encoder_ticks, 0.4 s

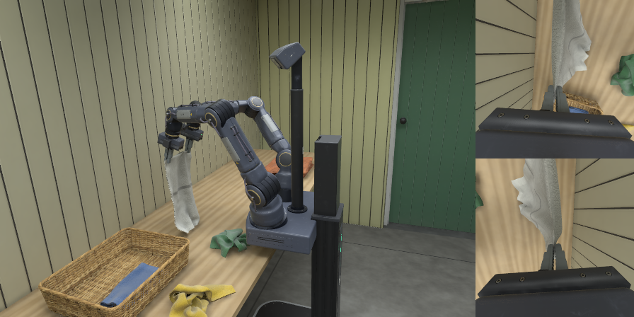R joints 0 38 47 73 -54 81 -46, 559 -69 1181, 32 1 -95, 95 4 32, 4. L joints -21 27 2 77 -28 69 -60, 554 123 1182, 31 1 -95, -95 -4 -31, 4. Torso joints 569. Base. Camera -357 1399 1612, 38 -88 -28, -92 -39 -5
2051,2480,2583,2881,1428,2969,1524,4,1810,2351,2066,2919,1728,2833,1364,4,569,0,0,2048

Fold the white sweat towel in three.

2132,2411,2615,2876,1426,2956,1456,3,1733,2393,2075,2831,1690,2859,1418,2,568,0,0,2048
